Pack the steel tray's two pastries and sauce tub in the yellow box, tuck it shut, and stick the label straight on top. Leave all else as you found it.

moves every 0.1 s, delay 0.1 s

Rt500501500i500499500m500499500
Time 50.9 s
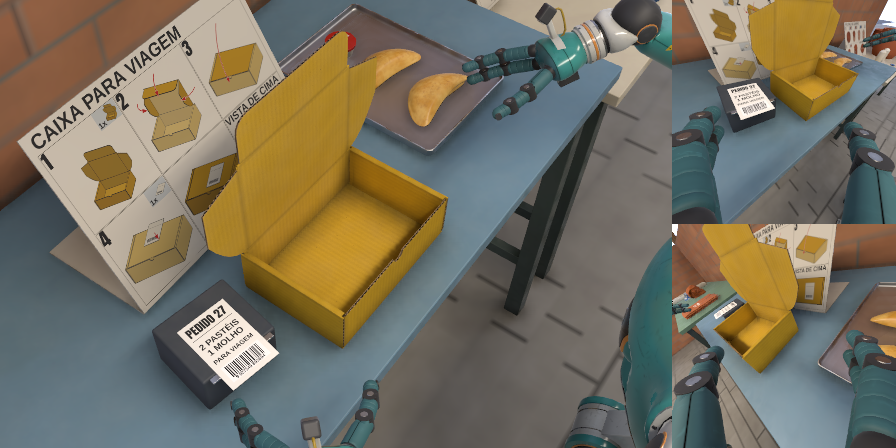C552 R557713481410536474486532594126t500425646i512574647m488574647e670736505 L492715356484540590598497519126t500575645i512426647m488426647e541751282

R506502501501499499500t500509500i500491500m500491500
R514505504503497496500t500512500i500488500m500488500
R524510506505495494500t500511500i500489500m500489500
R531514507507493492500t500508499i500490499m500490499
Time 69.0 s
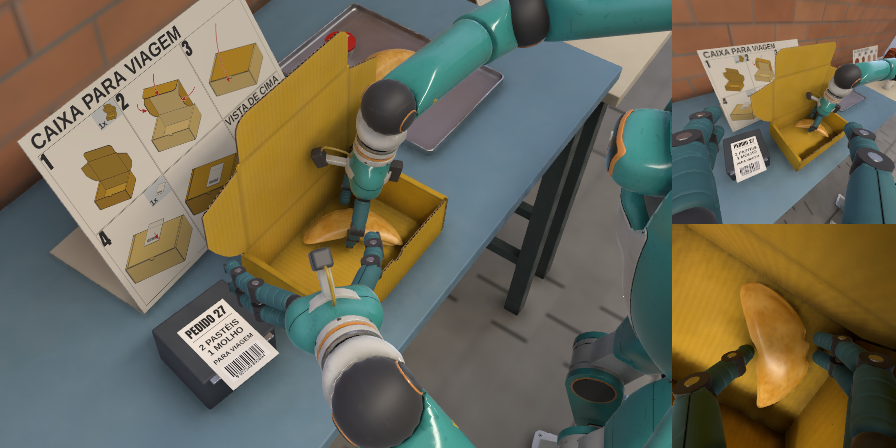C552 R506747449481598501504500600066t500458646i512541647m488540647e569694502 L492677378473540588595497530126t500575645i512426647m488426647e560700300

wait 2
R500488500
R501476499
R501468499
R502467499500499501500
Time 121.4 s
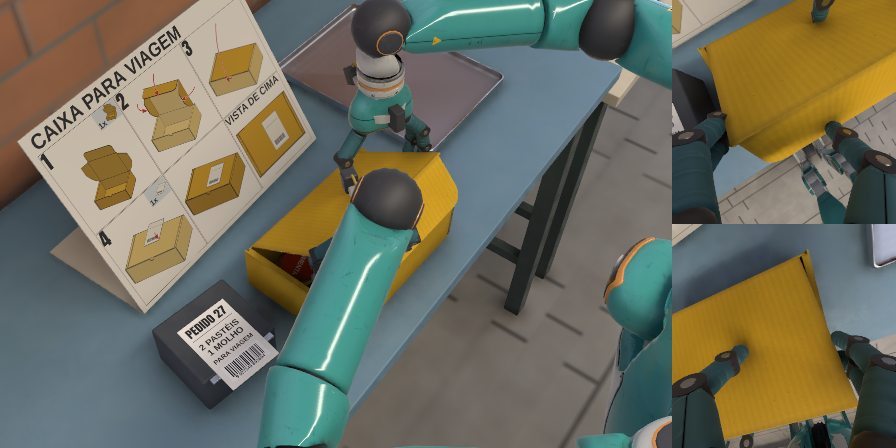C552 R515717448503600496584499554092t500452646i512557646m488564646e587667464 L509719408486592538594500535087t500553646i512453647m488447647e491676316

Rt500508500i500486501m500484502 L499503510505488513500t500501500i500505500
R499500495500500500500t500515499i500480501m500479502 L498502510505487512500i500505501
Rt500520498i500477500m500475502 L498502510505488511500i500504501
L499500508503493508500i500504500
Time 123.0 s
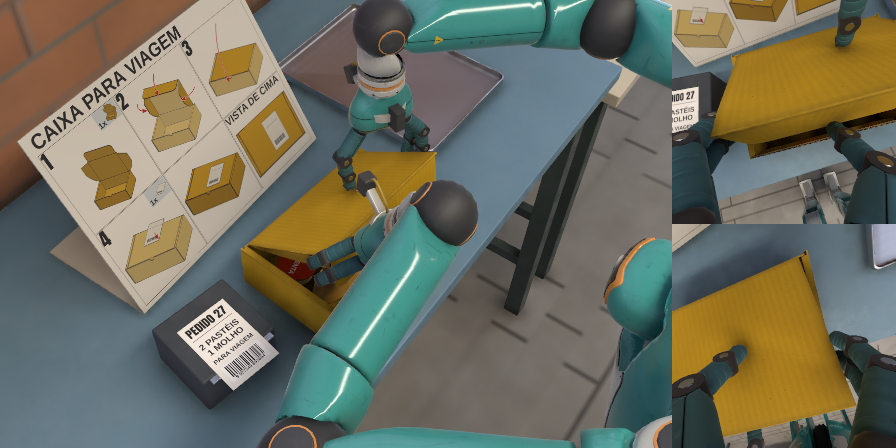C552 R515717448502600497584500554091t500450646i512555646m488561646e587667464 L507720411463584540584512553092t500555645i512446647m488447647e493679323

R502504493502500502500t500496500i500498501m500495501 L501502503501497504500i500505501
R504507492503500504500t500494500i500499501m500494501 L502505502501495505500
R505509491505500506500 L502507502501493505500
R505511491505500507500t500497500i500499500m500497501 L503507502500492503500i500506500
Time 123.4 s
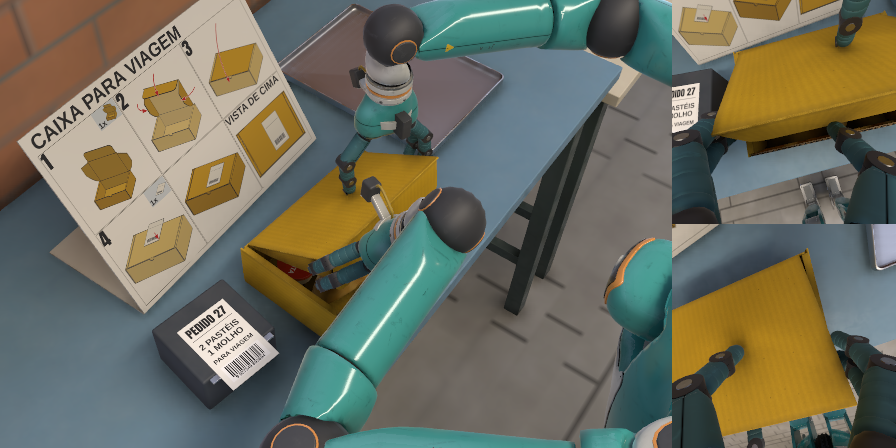C552 R516719446495600502584503554097t500445645i512557647m488561646e590669467 L508723410458582538580514558094t500556645i512445647m488445647e494682324

R505512492505500507500t500504500i500496500m500494501 L504507503498493499500
R504512493506500507500t500510501i500492501m500490502 L503507503496493494500
R504512494506500507500t500516500i500487501m500485502 L503506502494493490500t500500501
R504510495504500505500t500520500i500484501m500482502 L502503502493496490500
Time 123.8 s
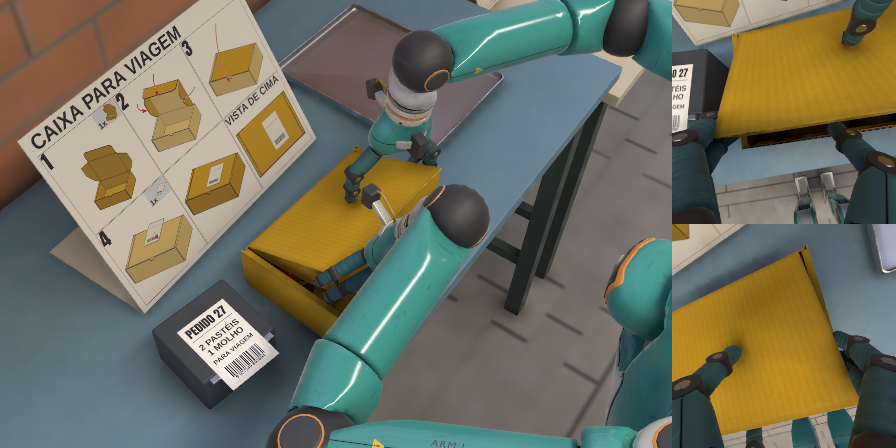C552 R518722445483598511584509554096t500446645i512556647m488561646e595671470 L509727409462588529576512564095t500557645i512444646m488445647e495684328

R504508498t500520500i500484501m500482502 L500500501493500491500
R506506502500501498500t500516500i500487501m500485502 L495498497494506493500t500499500i500507501
R508505506499503496500t500512500i500491500m500490501 L490497493494511495500
R509505508500503495500t500508500i500494500m500494500 L487497490495511497500
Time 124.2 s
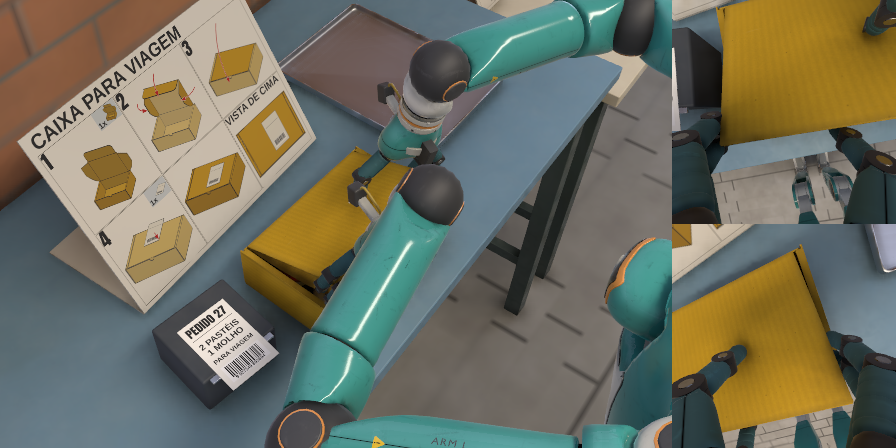C552 R520723446481598511585511552079t500453646i512547648m488553648e598672472 L508728407474594522582510556094t500558646i512447647m488445647e494681327

R509505509500502495500t500504500i500499499 L489497489497509498500t500497500
R508506507t500502500 L491495487498505499500i500501500
R507507505t500492500i500506499m500502499 L493491485t500499500i500496500
R508510502t500487500i500509500m500506500 L495486484i500495499
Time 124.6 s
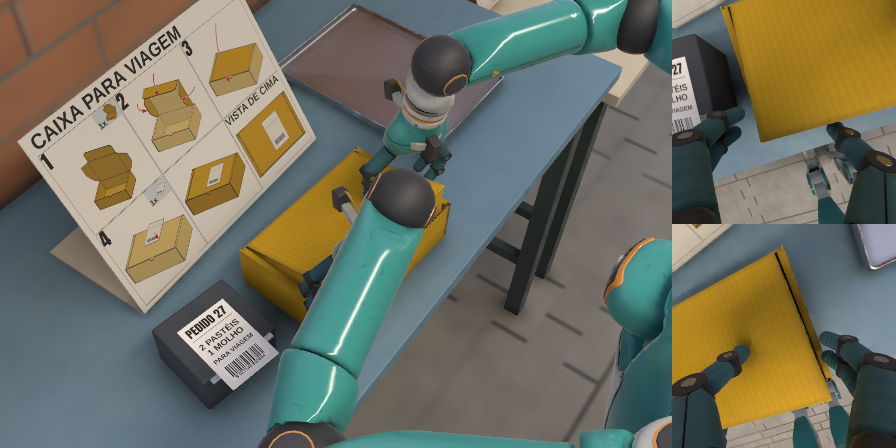C552 R523725448484598510586508550078t500452646i512547647m488549647e600673473 L504725402478595521587510549091t500555646i512450647m488445647e492678320

R508511501t500487499m500506499 L495482484t500501500
R509512498t500490499i500505500 L495480485
R511511495t500494499 L496480485
R512511493 L497482488i500499500
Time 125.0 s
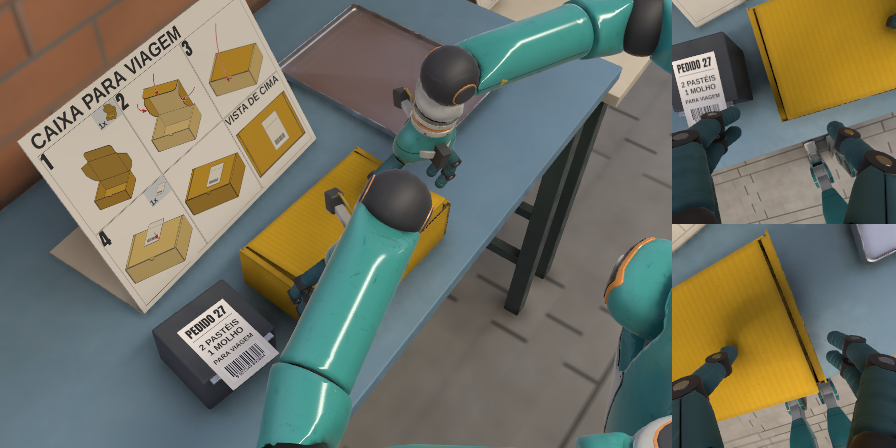C552 R527730448485598511586508550099t500438645i512554647m488555646e603675474 L502717395477595521587510549093t500556646i512446646m488445647e490674314

R512510492t500501500 L497485490
R510508494t500503501 L498490494
R506505497t500505501 L499495497
Rt500507501
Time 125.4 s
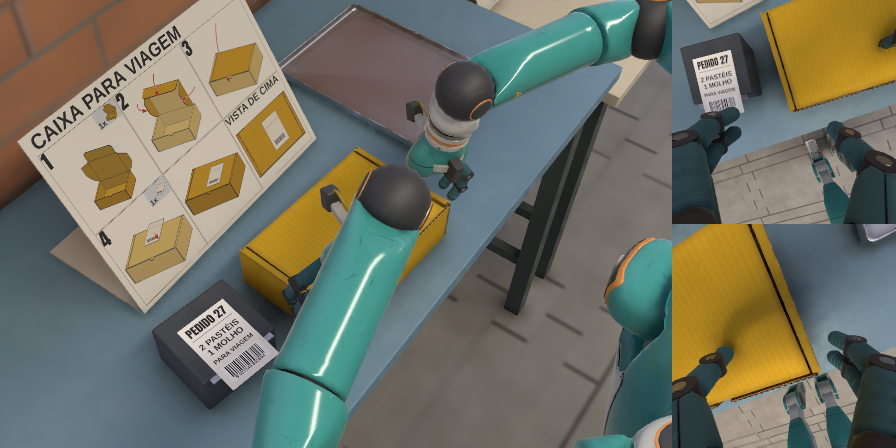C552 R531732445484598511586509550102t500436644i512555647m488555646e605677475 L501712392477595520587510549094t500556646i512445647m488445647e490671311

Rt500509501
R502503500501500498500t500510502
Rt500511502
Ri500498500m500497500 L500500500500501500500t500497500i500503500m500502500
R502499501t500516501i500489500m500488500 L498501498500505503500t500489500i500511500m500511500
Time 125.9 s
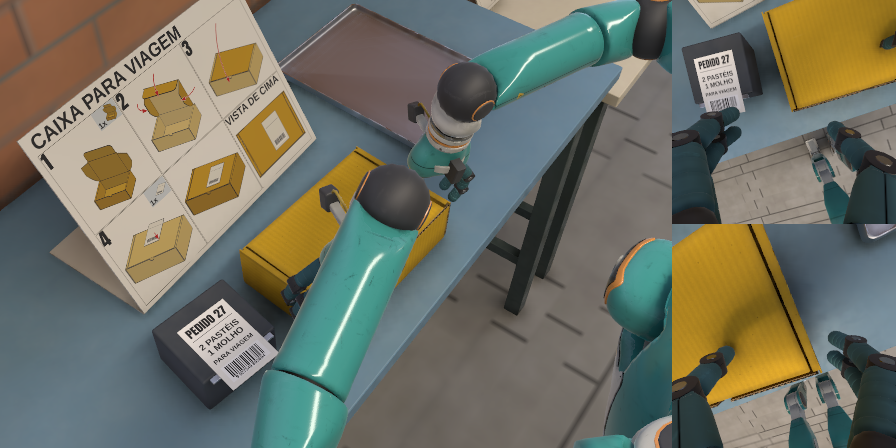C552 R531732445484598510587509549100t500438645i512554647m488555646e606677475 L501712392478595520587510549094t500556646i512445647m488445647e490671311

R502494501t500516501i500488500m500487500 L494503495500509506500t500488500i500512500m500512500
R501487501i500488500m500487501 L492505493501512508500i500512500m500512500
R499481501t500507500i500488500m500488500 L491506491501514509500t500495500i500512500m500512500
R498481501500498501500t500504500i500488500m500488500 L491506490500515510500t500497500i500512500m500512500
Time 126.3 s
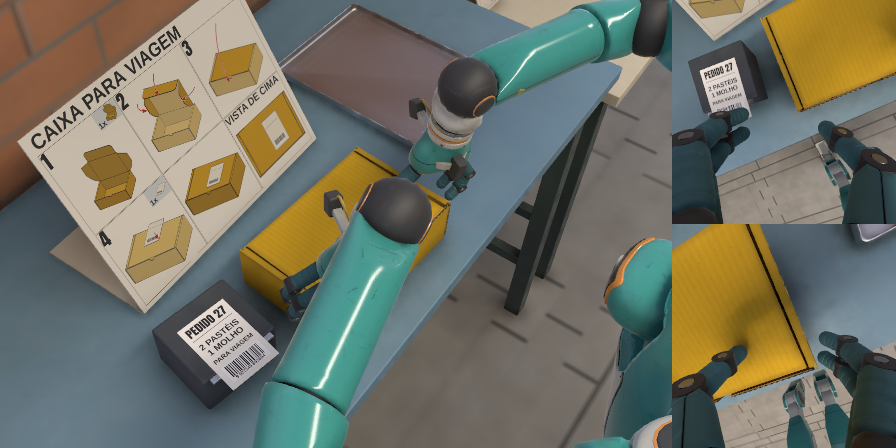C552 R531728445485598511587507550072t500453646i512542647m488542647e605674475 L499714390472593525592518536070t500545646i512458647m488457647e490670304

R497485503499496503500t500505500i500488500m500488500 L491506491500515510500t500495500i500512500m500512500
R495490506499495505500t500507500i500488500m500488500 L491506491500515510500t500493500i500511500m500511500
R492492508498494506500t500511500i500488500m500488500 L491507490500515510500t500489500i500505500m500505500
R491493508498493506500t500512500i500488500m500488500 L491507490501515510500t500488500i500505500m500505500
